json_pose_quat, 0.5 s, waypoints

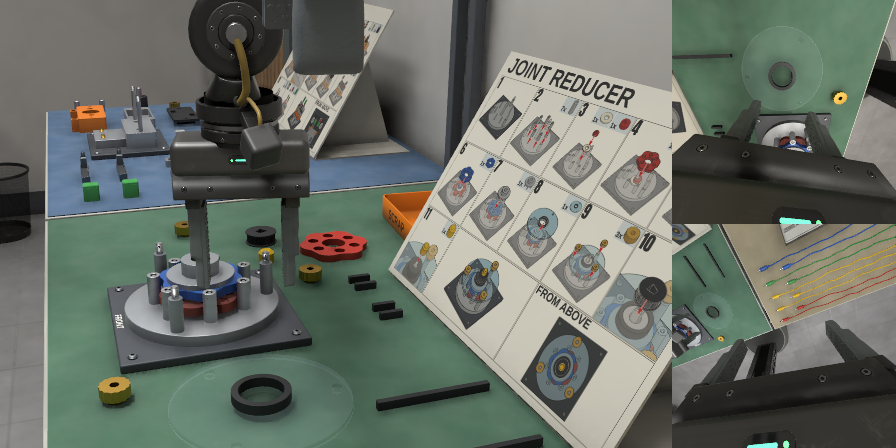R 517 -352 370, 0 0 -100, 0 -100 0, 110. L 508 -1 119, 1 0 -100, -100 9 -1, 63. Base. Camera 480 -656 398, 15 93 -34, 99 -16 1
{"right": {"position": [0.517, -0.352, 0.370], "rotation": [0.001, -1.000, 0.000, 0.000], "gripper": 0.110}, "left": {"position": [0.508, -0.001, 0.119], "rotation": [0.003, -0.673, 0.739, -0.003], "gripper": 0.063}, "base": [0.000, 0.000, 0.000]}

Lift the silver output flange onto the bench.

{"right": {"position": [0.517, -0.350, 0.370], "rotation": [0.000, -1.000, 0.000, 0.000]}, "left": {"position": [0.470, 0.130, 0.119], "rotation": [0.001, -0.673, 0.740, -0.001], "gripper": 0.056}}
